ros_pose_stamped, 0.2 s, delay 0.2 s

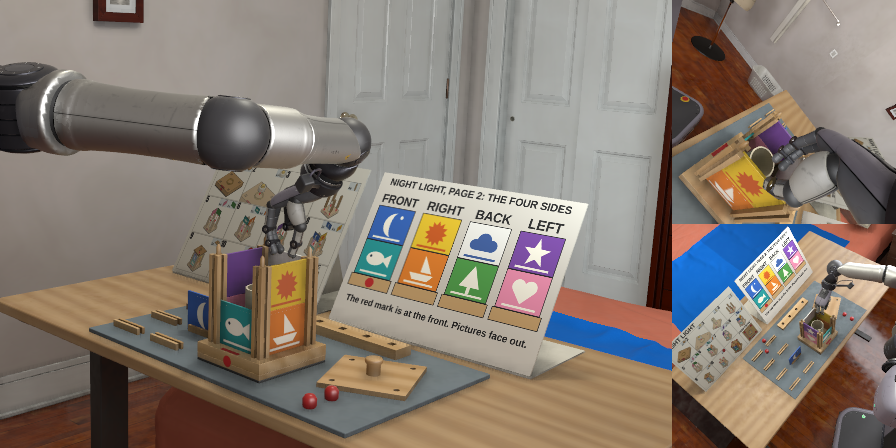R 375 -398 199, 1 3 -100, 39 92 3, 18, tips 13 23 104, 20 54 106, 6 53 105, -9 35 50. Base. Camera -966 -888 526, 94 29 -20, 30 -95 4
pose: {position: {x: 0.3753, y: -0.3982, z: 0.1995}, orientation: {x: -0.197, y: -0.980, z: -0.018, w: 0.000}}
gripper: {position: 0.0176}
thumb: {thumb_x: 0.0128, thumb_y: 0.0235, thumb_z: 0.1041}
index: {index_x: 0.0199, index_y: 0.0540, index_z: 0.1057}
middle: {middle_x: 0.0056, middle_y: 0.0533, middle_z: 0.1053}
ring: {ring_x: -0.0090, ring_y: 0.0350, ring_z: 0.0497}
base: {forward: 0.0000, left: 0.0000, turn_left: 0.000}

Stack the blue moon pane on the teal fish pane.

pose: {position: {x: 0.4159, y: -0.3278, z: 0.2178}, orientation: {x: -0.424, y: -0.906, z: -0.009, w: 0.000}}
gripper: {position: 0.0205}
thumb: {thumb_x: 0.0129, thumb_y: 0.0230, thumb_z: 0.1040}
index: {index_x: 0.0199, index_y: 0.0561, index_z: 0.1057}
middle: {middle_x: 0.0055, middle_y: 0.0555, middle_z: 0.1053}
ring: {ring_x: -0.0080, ring_y: 0.0337, ring_z: 0.0554}
